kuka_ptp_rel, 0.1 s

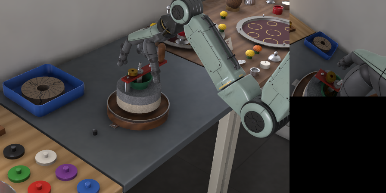R joints 76 13 116 5 -90 -3, 252 -522 161, 5 -2 -100, 33 -94 4, 115, tips 20 -13 147, 30 125 149, 8 126 150, -13 48 84. Torso joints 721. Base. Camera 871 519 854, -44 -71 -55, -86 50 4

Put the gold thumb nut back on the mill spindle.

PTP_REL {A1 0.29, A2 0.62, A3 -0.54, A4 1.13, A5 -0.24, A6 -1.36}
GRIP(105.0)
SET_thumb({thumb_x -0.4, thumb_y 3.1, thumb_z 0.0})
SET_index({index_x 0.0, index_y -3.0, index_z 0.0})
SET_middle({middle_x 0.0, middle_y -3.2, middle_z 0.3})
